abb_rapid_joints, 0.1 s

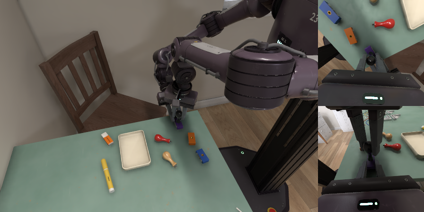R joints 31 45 -51 83 -63 27 -169, 427 -85 18, -12 88 -45, 99 13 -1, 24. L joints 93 0 -109 86 -71 4 56, 425 -61 64, 1 0 -100, 87 -50 0, 26. Torso joints 732. Camera 570 446 642, -9 -70 -71, -99 14 -1
T_ROB_R: MoveAbsJ [31.4,45.2,-51.2,82.9,-63.1,26.7,-169.3], vmax, fine, tool0;
T_ROB_R: g_MoveTo 23.9;
T_ROB_L: MoveAbsJ [92.9,0.2,-109.4,86.2,-70.6,3.6,56.4], vmax, fine, tool0;
T_ROB_L: g_MoveTo 26.4;
Set_torso [731.9];

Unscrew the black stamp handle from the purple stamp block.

T_ROB_R: MoveAbsJ [31.2,45.1,-50.9,82.9,-62.9,26.2,-169.2], vmax, fine, tool0;
T_ROB_R: g_MoveTo 0.7;
T_ROB_L: MoveAbsJ [92.7,-0.3,-109.6,86.0,-70.7,3.6,82.7], vmax, fine, tool0;
T_ROB_L: g_MoveTo 17.3;
Set_torso [732.8];
